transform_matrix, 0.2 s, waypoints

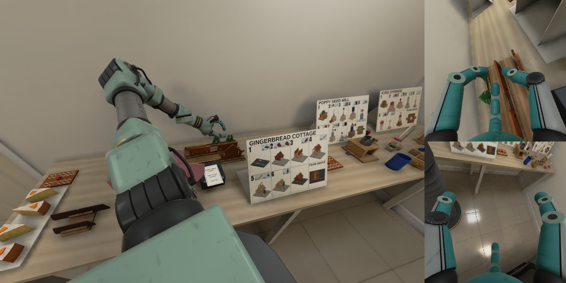R 235 -398 1253, 59 48 -65, 63 -78 0, 142, tips 0 -82 147, 71 41 147, -71 41 147. L 403 605 978, 80 -16 -58, -20 -98 0, 30, tips 0 23 147, 20 -11 146, -20 -11 146. Base. Head 62 40. Camera 61 76 1446, 36 68 -64, 88 -47 0
right matrix: 0.505 0.632 0.588 0.235 0.412 -0.775 0.478 -0.398 0.758 0.001 -0.652 1.253; gripper: 0.142; thumb: 0.000 -0.082 0.147; index: 0.071 0.041 0.147; middle: -0.071 0.041 0.147
left matrix: 0.564 -0.199 0.802 0.403 -0.116 -0.980 -0.162 0.605 0.818 -0.002 -0.576 0.978; gripper: 0.030; thumb: 0.000 0.023 0.147; index: 0.020 -0.011 0.146; middle: -0.020 -0.011 0.146
base: 0.000 0.000 0.000
head: 1.083 0.700

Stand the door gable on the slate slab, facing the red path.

right matrix: 0.505 0.632 0.589 0.235 0.412 -0.775 0.478 -0.398 0.759 0.001 -0.652 1.253
left matrix: 0.555 -0.236 0.798 0.425 -0.134 -0.972 -0.195 0.564 0.821 0.001 -0.571 0.969
